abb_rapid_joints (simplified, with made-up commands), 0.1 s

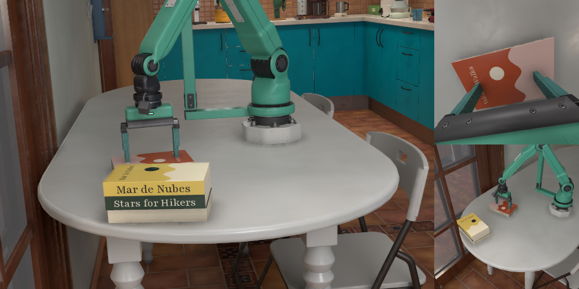R joints 53 30 110 40 -60, 261 -347 40, 0 0 -100, 13 -99 0, 109. Camera 1761 -321 420, -97 9 -24, 10 99 -4
MoveAbsJ [53.0,29.6,110.3,40.1,-60.5], v10, fine, tool0;
g_MoveTo 109.0;

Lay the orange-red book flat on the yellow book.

MoveAbsJ [52.6,36.3,100.3,43.5,-39.8], v400, fine, tool0;
g_MoveTo 109.5;
